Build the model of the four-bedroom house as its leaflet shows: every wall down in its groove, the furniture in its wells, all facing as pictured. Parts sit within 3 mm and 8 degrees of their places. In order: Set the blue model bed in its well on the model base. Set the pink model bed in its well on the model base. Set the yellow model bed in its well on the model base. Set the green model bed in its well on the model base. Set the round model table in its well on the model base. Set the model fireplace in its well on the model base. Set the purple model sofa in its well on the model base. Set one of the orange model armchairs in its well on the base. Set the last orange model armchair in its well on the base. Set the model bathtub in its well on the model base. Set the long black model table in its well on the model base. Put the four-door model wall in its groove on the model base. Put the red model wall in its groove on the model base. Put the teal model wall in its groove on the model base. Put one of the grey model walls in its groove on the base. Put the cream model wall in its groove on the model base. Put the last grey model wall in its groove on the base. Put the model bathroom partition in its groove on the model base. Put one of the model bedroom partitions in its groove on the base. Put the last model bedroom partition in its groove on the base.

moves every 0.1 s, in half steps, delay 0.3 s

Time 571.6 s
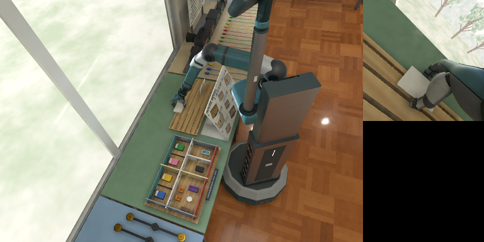C555 R455850526516598494408517536067t515506624i521588625m504588625e515716507

Rt500499500i500496500m500496500
R503500500500500497500t500503500i500498500m500499500
R503500500498500496500t500508500i500496500m500499500
R503500500i500497500
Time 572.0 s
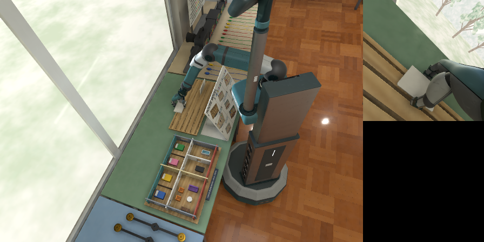C555 R456850526518598493409519535058t515510624i521583625m504583625e515716507

Rt500509499i500495499m500497499
Ri500494499m500496499
hold
Rt500503500i500497500m500499500
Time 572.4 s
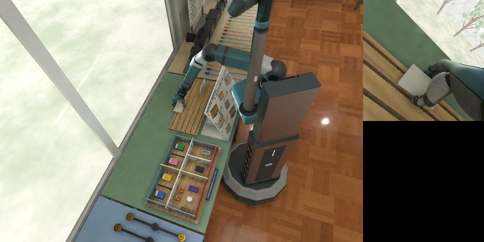C555 R456850526520598493409521535052t515514624i521581625m504581625e515716507

R501498498502500507500t500502500m500499500
R501494498505500515500m500499501
R503492500509500521500t500501500
R504492498510500525500t500498500i500502500m500502500
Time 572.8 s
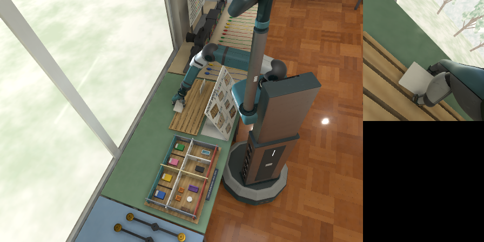C555 R456850526520598493409521535045t515517624i521576625m504578625e515716507

R507494498509500521500
R507494498505500515500t500497501i500502501m500502500
R508496497503500508500
R511498496t500499500i500501500
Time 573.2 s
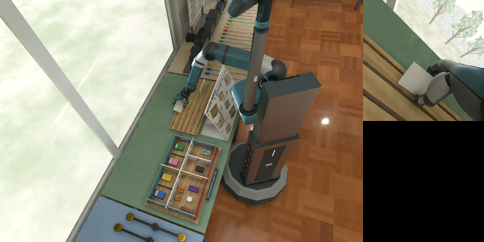C555 R456849526504600499407504536046t515517624i521577625m504578625e515714507

R512500495
R512500495
hold
Rt500499500m500501500
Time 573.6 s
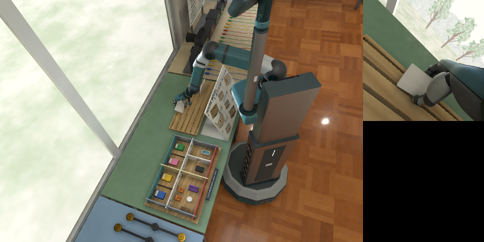C555 R458848525499600501407499536050t515515625i521579625m504579625e516713507

hold
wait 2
R500492500498500493500
R501486498495500485500
R504482498493500484500
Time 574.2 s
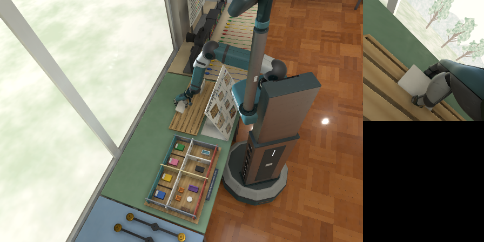C555 R459848525499600501407499536051t515514624i521580625m504580625e516713507

R508482497495500488500
R514480496498500493500
R518482494
R518482494502500507500
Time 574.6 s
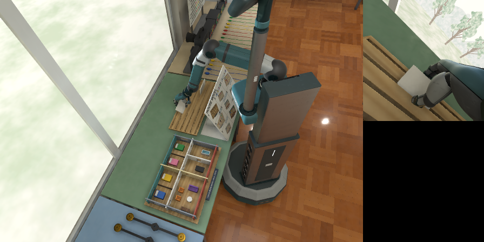C555 R460846524507600498407507536051t515514624i521580625m504580625e516710506

R516484493504500511500
R512482495505500512500
R508484497504500511500
R503490500502500507500
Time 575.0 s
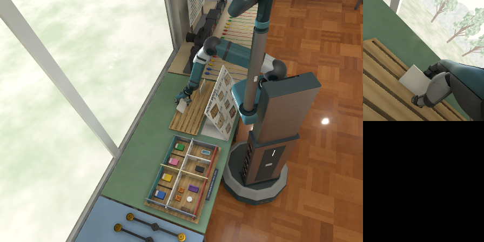C555 R463842523508600497407509536051t515514624i521580625m504580625e518705506

R500496500
hold
hold
Rt500505500i500495500m500495500
